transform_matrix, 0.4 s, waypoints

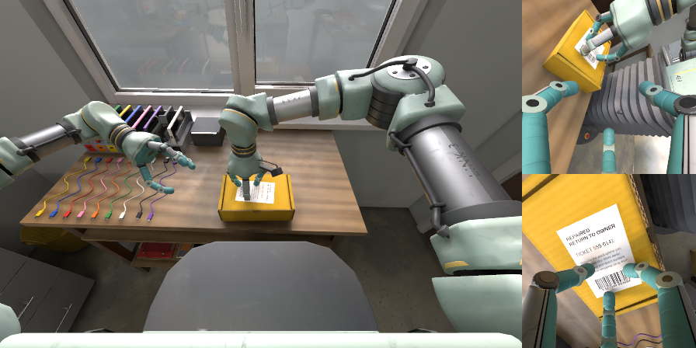R 447 42 80, 1 0 -100, -54 84 0, 44, tips 0 -30 147, 26 15 146, -26 15 146. L 434 214 160, -35 -83 -44, -17 -40 90, 89, tips 0 53 146, 46 -26 147, -46 -26 147. Base. Head 0 49. Camera 103 2 536, 65 0 -76, 0 -100 0
right matrix: -0.843 -0.538 0.006 0.447 -0.538 0.843 0.000 0.042 -0.005 -0.003 -1.000 0.080; gripper: 0.044; thumb: 0.000 -0.030 0.147; index: 0.026 0.015 0.146; middle: -0.026 0.015 0.146
left matrix: 0.923 -0.168 -0.347 0.434 -0.386 -0.401 -0.831 0.214 0.001 0.900 -0.435 0.160; gripper: 0.089; thumb: 0.000 0.053 0.146; index: 0.046 -0.026 0.147; middle: -0.046 -0.026 0.147
base: 0.000 0.000 0.000
head: 0.000 0.854

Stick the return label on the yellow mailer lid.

right matrix: -0.843 -0.538 0.001 0.448 -0.538 0.843 0.001 0.018 -0.001 0.000 -1.000 0.119; thumb: 0.000 -0.031 0.147; middle: -0.026 0.015 0.147
left matrix: 0.923 -0.169 -0.347 0.434 -0.386 -0.402 -0.830 0.214 0.001 0.900 -0.436 0.160; gripper: 0.090; index: 0.046 -0.027 0.147; middle: -0.046 -0.027 0.147
